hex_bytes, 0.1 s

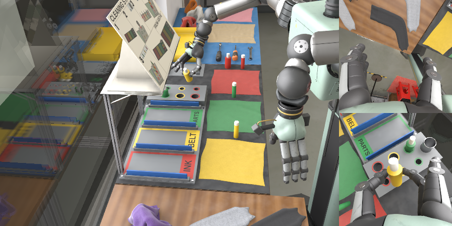R 25 966 1693, -41 74 -53, -80 -1 60, 27, tips 0 -24 144, 23 83 143, 0 21 146, -23 78 145. L 259 721 779, 0 100 0, -17 0 99, 126, tips 0 76 145, 23 -74 147, 0 -74 147, -23 -74 147. Base. Camera 1097, -4 58 81, 100 7 0

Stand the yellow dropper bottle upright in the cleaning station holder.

83E7F284A7FC8A8817E64800800800800800800800800800800800800800800800800800800000800800800800800800800800800800800800800800800
